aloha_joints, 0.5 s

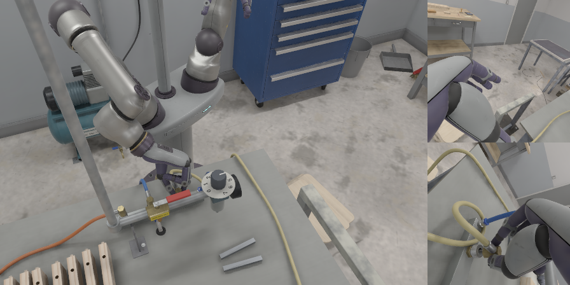R joints 12 5 107 23 30 -101, 477 -371 997, 41 -24 -88, 56 83 4, 0, tips 15 38 137, 24 63 138, 6 32 79, -11 28 71. L joints -78 -7 100 120 -90 -47, 253 42 1262, 55 -52 -66, -68 -74 2, 106, tips 17 12 136, 28 -115 137, 5 -116 138, -18 -116 134. Camera 891 -684 1754, -46 49 -74, 72 69 2
[-1.363, -0.124, 1.742, 2.087, -1.579, -0.812, 1.00, 0.017, 0.012, 0.136, 0.028, -0.115, 0.137, 0.005, -0.116, 0.138, -0.018, -0.116, 0.134, 0.217, 0.090, 1.865, 0.410, 0.518, -1.770, 0.00, 0.015, 0.038, 0.137, 0.024, 0.063, 0.138, 0.006, 0.032, 0.079, -0.011, 0.028, 0.071]

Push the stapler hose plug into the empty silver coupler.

[-1.362, -0.123, 1.742, 2.087, -1.579, -0.812, 1.00, 0.017, 0.012, 0.136, 0.028, -0.115, 0.137, 0.005, -0.116, 0.138, -0.018, -0.116, 0.134, 0.228, 0.100, 1.876, 0.435, 0.504, -1.804, 0.00, 0.020, 0.062, 0.128, 0.022, 0.041, 0.127, 0.005, 0.032, 0.079, -0.011, 0.027, 0.071]
